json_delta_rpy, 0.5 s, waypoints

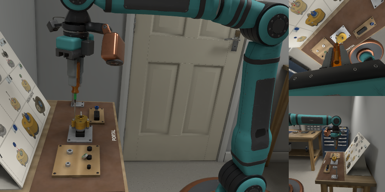R 686 19 175, 0 0 -100, -52 -86 0, 19. Camera 691 760 433, -24 -90 -36, -97 22 11

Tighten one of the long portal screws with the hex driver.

{"arm": {"position": {"x": -0.3, "y": -0.6, "z": -0.6}, "rotation": {"roll": 0.1, "pitch": 0.1, "yaw": 20.1}, "grip": 0.00}}
